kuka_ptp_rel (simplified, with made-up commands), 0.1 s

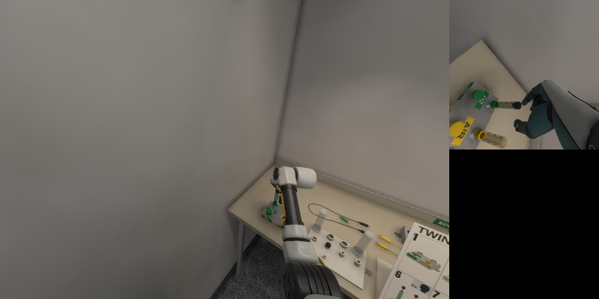R joints 47 -6 65 6 -67 -56, 702 -172 173, 37 -32 -87, 66 75 0, 20, tips 15 23 124, 15 71 126, 6 44 74, -10 40 66, -21 39 60. Torso joints 439. Base. Camera 85 11 719, 86 12 -49, 14 -99 0

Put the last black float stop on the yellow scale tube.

PTP_REL {A1 -3.45, A2 1.57, A3 5.61, A4 1.56, A5 -2.23, A6 -0.29}
GRIP(19.8)
